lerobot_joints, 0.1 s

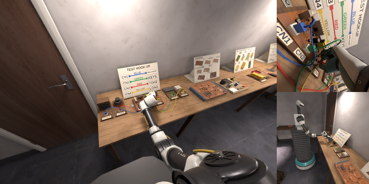R joints 20 4 77 -31 -54 -5, 568 -368 54, 5 -61 -79, 100 2 5, 0, tips 14 38 125, 16 59 126, 7 45 63, -10 42 56, -22 42 51. Torso joints 387. Base. Head -20 42. Camera 78 -33 694, 69 -25 -68, -34 -94 0
{"j1.pos": 20.3, "j2.pos": 3.9, "j3.pos": 76.8, "j4.pos": -30.8, "j5.pos": -54.3, "j6.pos": -4.7, "grip.pos": 0, "thumb_x.pos": 13.6, "thumb_y.pos": 37.7, "thumb_z.pos": 124.6, "index_x.pos": 16.0, "index_y.pos": 59.0, "index_z.pos": 126.2, "middle_x.pos": 6.9, "middle_y.pos": 44.6, "middle_z.pos": 63.0, "ring_x.pos": -9.9, "ring_y.pos": 42.5, "ring_z.pos": 56.0, "little_x.pos": -22.1, "little_y.pos": 41.7, "little_z.pos": 51.0, "t1.pos": 386.5, "forward.pos": 0.0, "left.pos": 0.0, "turn_left.pos": 0.0, "pan.pos": -19.9, "tilt.pos": 42.1}

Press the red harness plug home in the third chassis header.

{"j1.pos": 20.4, "j2.pos": 3.7, "j3.pos": 76.8, "j4.pos": -30.8, "j5.pos": -54.4, "j6.pos": -4.8, "grip.pos": 0, "thumb_x.pos": 16.9, "thumb_y.pos": 53.7, "thumb_z.pos": 119.1, "index_x.pos": 18.6, "index_y.pos": 42.2, "index_z.pos": 120.2, "middle_x.pos": 6.8, "middle_y.pos": 44.6, "middle_z.pos": 63.0, "ring_x.pos": -10.0, "ring_y.pos": 42.0, "ring_z.pos": 56.5, "little_x.pos": -21.8, "little_y.pos": 41.7, "little_z.pos": 51.0, "t1.pos": 386.5, "forward.pos": 0.0, "left.pos": 0.0, "turn_left.pos": 0.0, "pan.pos": -19.9, "tilt.pos": 42.0}
